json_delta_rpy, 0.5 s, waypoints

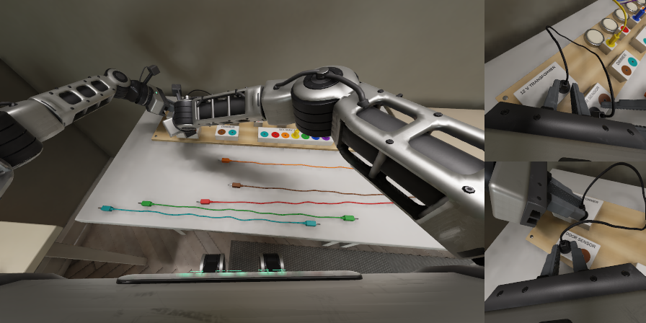R 548 209 64, 58 41 -71, 57 -82 0, 22. L 637 226 67, 35 -61 -71, -87 -50 0, 22. Base. Head -1 55. Camera 112 -1 466, 57 -1 -82, -1 -100 0

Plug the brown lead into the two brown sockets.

{"right": {"position": {"x": -49.3, "y": -114.6, "z": 84.7}, "rotation": {"roll": -5.2, "pitch": 3.1, "yaw": 2.0}}, "left": {"position": {"x": -52.0, "y": -7.9, "z": 83.2}, "rotation": {"roll": 5.7, "pitch": 1.2, "yaw": -1.7}}}
